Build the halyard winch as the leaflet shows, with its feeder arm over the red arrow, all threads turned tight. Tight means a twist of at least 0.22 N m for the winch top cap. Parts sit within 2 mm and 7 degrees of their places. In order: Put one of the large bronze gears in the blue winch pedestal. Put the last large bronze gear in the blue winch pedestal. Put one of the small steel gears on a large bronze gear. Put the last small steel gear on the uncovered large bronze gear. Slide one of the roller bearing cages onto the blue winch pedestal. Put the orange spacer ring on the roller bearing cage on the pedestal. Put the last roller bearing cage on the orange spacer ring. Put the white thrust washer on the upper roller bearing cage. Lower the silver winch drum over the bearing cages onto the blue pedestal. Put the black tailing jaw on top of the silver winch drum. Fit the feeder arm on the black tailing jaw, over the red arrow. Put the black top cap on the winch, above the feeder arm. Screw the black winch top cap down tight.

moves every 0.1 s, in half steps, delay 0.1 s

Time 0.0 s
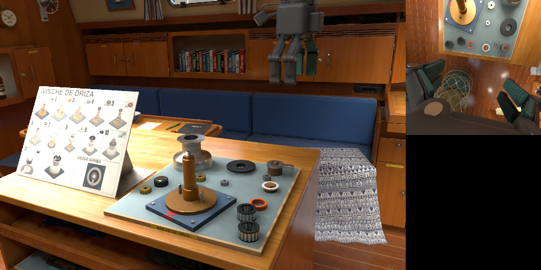C519 R544530424500600500557500582112e649414423

hold
B505500506
B517500520
R494502499 B528501534
B531501537
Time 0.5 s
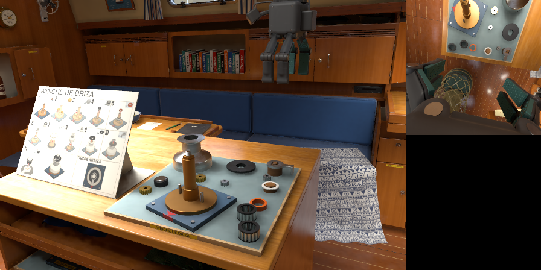C519 R537529422499600500553500585112e644414424

B523501526
hold
R518490496
hold
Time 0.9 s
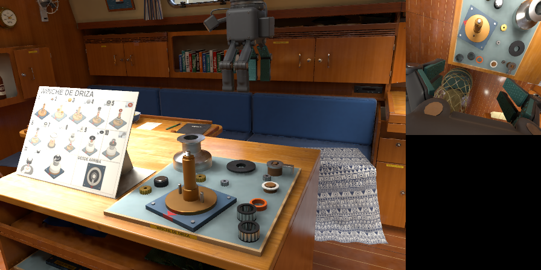C519 R520531418501600500548500588112e626414427

hold
hold
hold
hold
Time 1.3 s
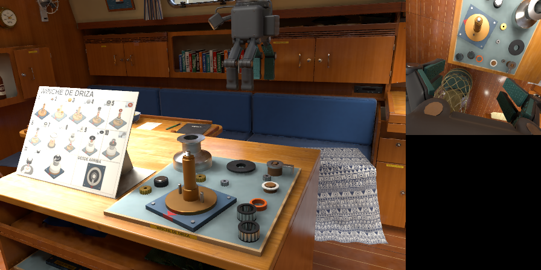C519 R521531417500600500548500588112e627414427

hold
hold
hold
R480500503500496500500
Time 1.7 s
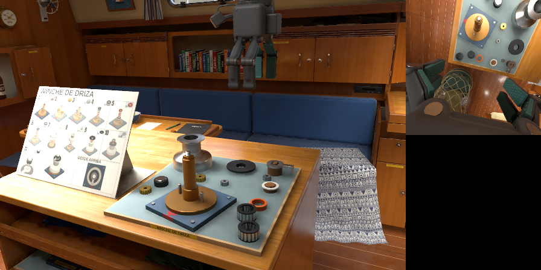C519 R522530417500600500548500588112e627414427

R464496504500490500460
R443498507500480500460
R426502509500472500460
R422502512500468500460
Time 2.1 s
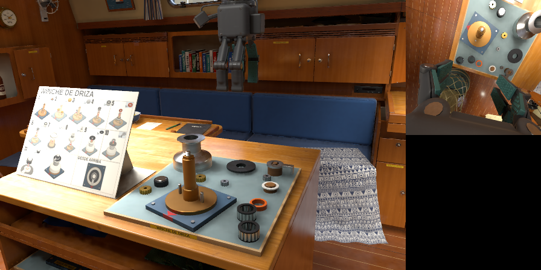C519 R510530419500600500535500594071e618420429

R425500511500464500468e445546524
R427498510499464502500e448548523
R427500512499466502500e447546516
R427502512502468501500e446544508
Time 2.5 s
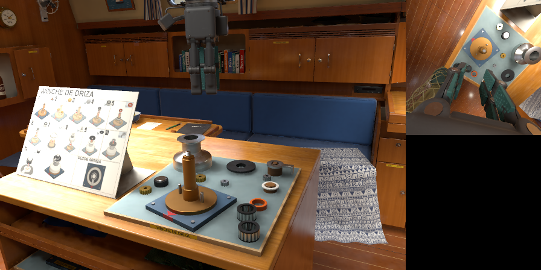C519 R496530421501600499512501599039e608427432

R430504509502470501500
R447510507501478503500
R465516502499488502500
R483514503499494502500
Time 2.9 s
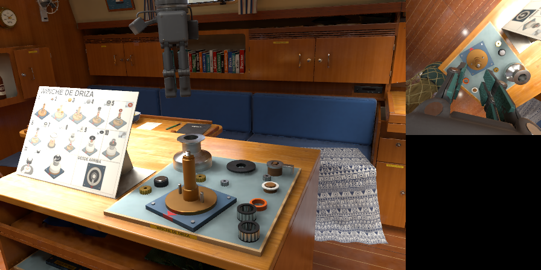C519 R483531423501600500492500600039e597437434

R495510502
R500506500502498501500
R501502498
R501500498500500500500
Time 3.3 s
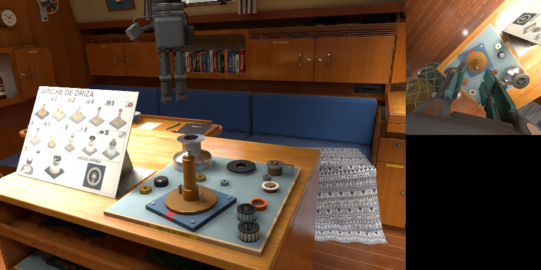C519 R481534424500600500490500599039e595439434

hold
hold
hold
R490514506500498500500
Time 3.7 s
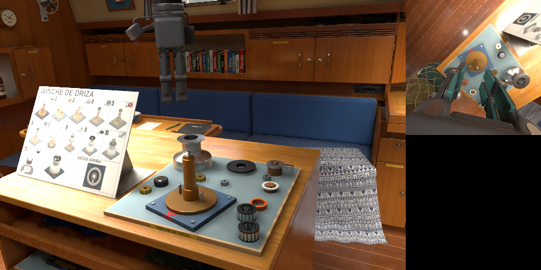C519 R481534424500600500490500599039e595439434

R479532514500492500500
R468552522500486500500
R459566531500480500506
R453578534500472500500e453574521
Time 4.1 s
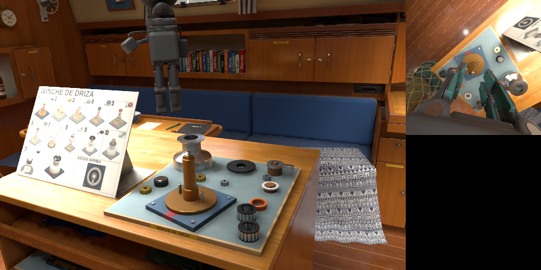C519 R476542427500600500482500598039e590444435

R450584535500466500500e453582521
R450584537501464503500e453582517
R450582535501462503500e456582511
R453580534501462503500e455584508
